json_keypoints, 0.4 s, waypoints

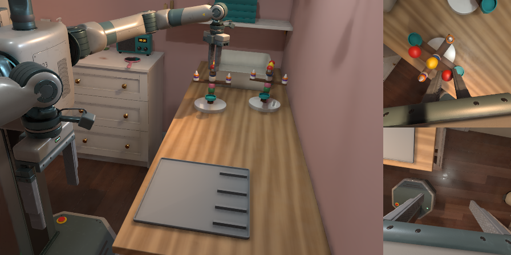R 343 -409 227, 0 0 -100, 0 -100 0, 128. L 579 612 230, 0 0 -100, 76 -65 0, 29. Base. Camera 685 -894 698, -11 88 -47, 99 16 5
{"right": {"points": [343.1, -408.7, 347.0, 342.9, -334.8, 226.9, 342.9, -482.8, 227.1]}, "left": {"points": [579.5, 612.0, 350.4, 597.6, 596.5, 230.3, 560.5, 628.0, 230.5]}, "base": [0.0, 0.0, 0.000]}

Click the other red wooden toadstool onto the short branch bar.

{"right": {"points": [343.2, -409.4, 346.7, 342.9, -335.6, 226.6, 342.8, -483.6, 226.8]}, "left": {"points": [578.9, 612.7, 346.3, 592.0, 601.3, 226.4, 566.1, 622.9, 226.3]}, "base": [0.1, 0.2, 0.000]}
